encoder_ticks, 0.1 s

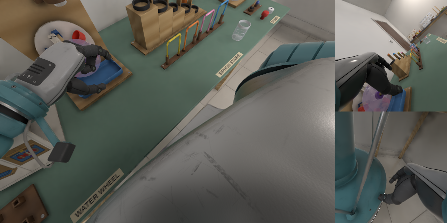R joints -13 22 -25 79 80 -27 -78, 167 -144 342, -23 21 -95, 68 73 0, 26, tips 15 18 124, 15 75 126, 6 44 74. L joints 106 37 -85 138 30 -41 61, 447 -65 920, 29 -53 -79, -30 74 -60, 37, tips 15 -11 125, 15 -83 126, 7 -44 74. Torso joints 112. Base. Head -45 68. Camera 204 -40 1134, 26 -26 -93, -71 -71 0
1900,2301,1768,2944,2963,1745,1160,26,15,18,124,15,75,126,6,44,74,3254,2472,1079,3617,2389,1587,2738,37,15,-11,125,15,-83,126,7,-44,74,112,0,0,2048,1537,2823

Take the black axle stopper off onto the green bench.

1916,2279,1771,2891,3006,1743,1094,26,15,19,124,15,76,126,6,44,74,3253,2472,1079,3617,2388,1587,2738,37,15,-11,125,16,-83,126,7,-44,74,112,0,0,2048,1537,2822
